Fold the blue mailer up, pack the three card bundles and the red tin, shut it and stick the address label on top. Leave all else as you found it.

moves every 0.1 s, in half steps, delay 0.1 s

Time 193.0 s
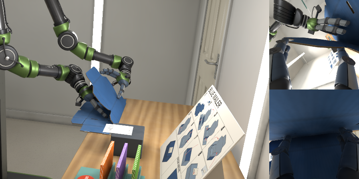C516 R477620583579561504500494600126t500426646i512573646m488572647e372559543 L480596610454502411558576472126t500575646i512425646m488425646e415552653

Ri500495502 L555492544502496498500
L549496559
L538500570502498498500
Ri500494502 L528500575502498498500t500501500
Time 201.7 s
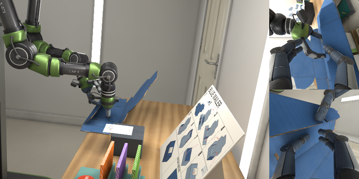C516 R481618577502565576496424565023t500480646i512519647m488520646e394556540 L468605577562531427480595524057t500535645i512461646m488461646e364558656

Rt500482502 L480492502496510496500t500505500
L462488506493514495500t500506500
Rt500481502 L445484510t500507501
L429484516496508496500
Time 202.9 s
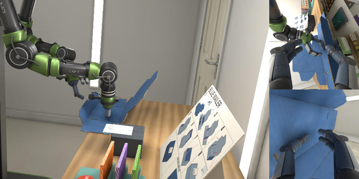C516 R481618578502565576496424565023t500479645i512519647m488520646e394556540 L448599584557526422485596521063t500541645i512461646m488461646e347552667

hold
L502498502502500500500
L511488513506502497500
L527478527511506493500
L552472549517510488500
L575476564524514483500
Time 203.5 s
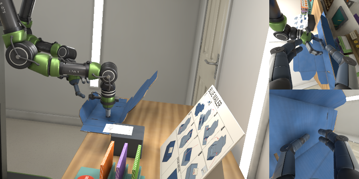C516 R481617577502565576496424565024t500479646i512519647m488520646e394556540 L450597586556527422486596524063t500541645i512461646m488461646e346552665

L597492578530518481500
Rt500482503 L614510588534520480500
L623528595534524482500
L627540599534528484500
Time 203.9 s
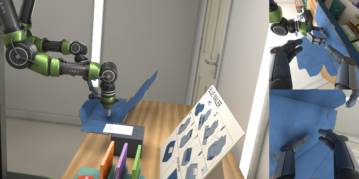C516 R481617577502565576496424565024t500479646i512519647m488520646e394556540 L464595598552534421499592539063t500541645i512461646m488461646e352556654

L627546599533532486500
L627550597533534488500
Rt500482502 L624548587529536491500
L617546574525540493500
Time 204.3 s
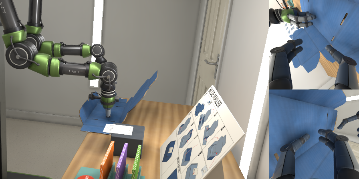C516 R481617577502565576496424565023t500479646i512519647m488520646e394556540 L485603614541544420516583554063t500541645i512461646m488461646e374560647

L600538546520540496500
L580528515512540499500
Rt500481503 L554516480504542502500
L535506456497542506500
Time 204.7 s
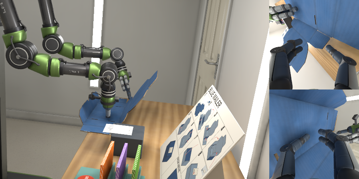C516 R481618577502565576497424565023t500480645i512519647m488520646e394556540 L503610623523552418531576557063t500541645i512461646m488461646e399558650

L514500448493538507500
L499494456493530507500
L479490476
L463486494
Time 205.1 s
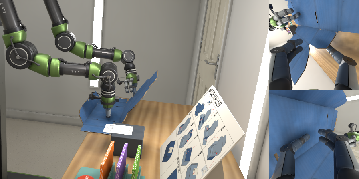C516 R481618577502565576497424565023t500480645i512519647m488520646e394556540 L506611616503550413540579547063t500541645i512461646m488461646e413553650

L445476498504498500500
L436464489506492497500
L436460469508490497500
L440464448508488497500
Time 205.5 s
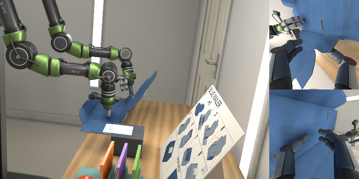C516 R481618577502565576496424565023t500479645i512519647m488520646e394556540 L499608615501551414541578547064t500542645i512461646m488461646e405556649

Rt500481503 L454474431508488497500
L471486419508488497500t500498500
L493502416508490497500t500497501
L509514419506490497500
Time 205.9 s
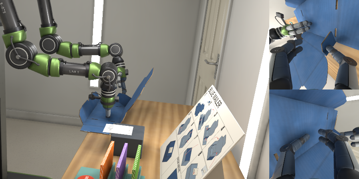C516 R481618577502565576496424565023t500479645i512519647m488520646e394556540 L491603605508555417539575554064t500542645i512461646m488461646e394559647

Rt500481504 L525522431506490497500t500497501
L528524447504492500500
L523518469504494500500
L511506487
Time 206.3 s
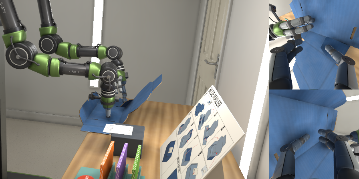C516 R481617577502565576496424565023t500479646i512519647m488520646e394556540 L494606593514558420536572559061t500539646i512461646m488461646e396558644

Rt500480503 L502476502
L497450508t500501499
L505434513
L515436512t500502499
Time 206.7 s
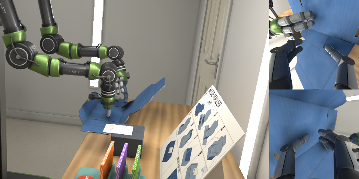C516 R481617577502565576496424565023t500479646i512519647m488520646e394556540 L495604592515559421535572560061t500539646i512461646m488461646e397558644

L517454508
L510474503t500501500
hold
Rt500480502
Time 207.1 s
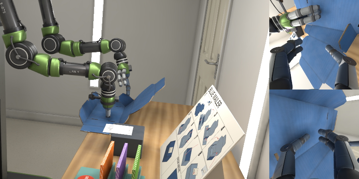C516 R481617577502565576496424565023t500479646i512519647m488520646e394556540 L498596594515559421535572560063t500541645i512461646m488461646e399558644

hold
hold
hold
hold
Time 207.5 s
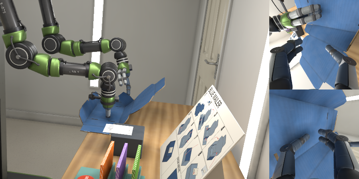C516 R481617577502565576496424565023t500479645i512519647m488520646e394556540 L498595594515559421535572560063t500541645i512461646m488461646e399557644

hold
L502498504501510492500t500507500i500492500m500492500
L505498511502520482500t500510500i500490500m500490500
L509502525505534469500i500491500m500491500
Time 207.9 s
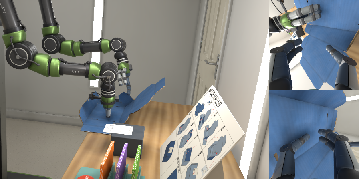C516 R481617577502565576496424565024t500479645i512519647m488520646e394556540 L498595594514559420539571559069t500544645i512457646m488457646e399557644

L510510539508544459500
L506522554511552451500
L501532564514554446500
L493546567516552444500
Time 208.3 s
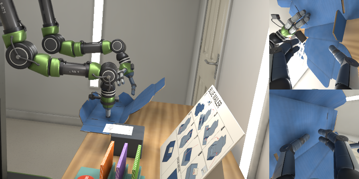C516 R481617577502565576496424565024t500479645i512519647m488520646e394556540 L499597601507560420568556548082t500551645i512451646m488451646e398558645

L485554566518548446500
Rt500481503 L484554556519538452500
L485550544518530462500
L488544521513520472500
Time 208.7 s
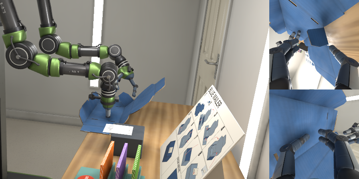C516 R481617578502565576496424565024t500479645i512519647m488520646e394556540 L497606611505566425591528531082t500551645i512451646m488451646e393559647

L490538501
L491540475501504492500
L491540459
L493536451496500498500
